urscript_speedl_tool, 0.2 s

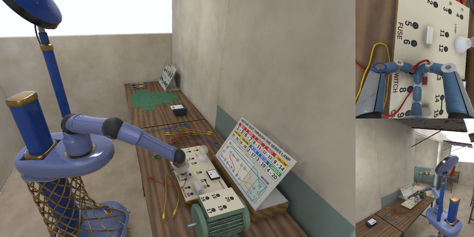R 34 837 894, 11 84 53, 99 -8 -9, 8, tips 0 -15 134, 9 6 131, -3 9 130. Base. Camera 909, 0 48 88, 100 -1 0

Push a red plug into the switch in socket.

speedl(in_tool([-0.013, 0.003, -0.003, 0.32, -0.89, 0.04]), a=5)
rq_move(255)
set_thumb([0.000, 0.000, 0.000])
set_index([0.007, 0.003, 0.004])
set_middle([0.000, 0.000, 0.000])
set_base([0.000, 0.000, 0.00])
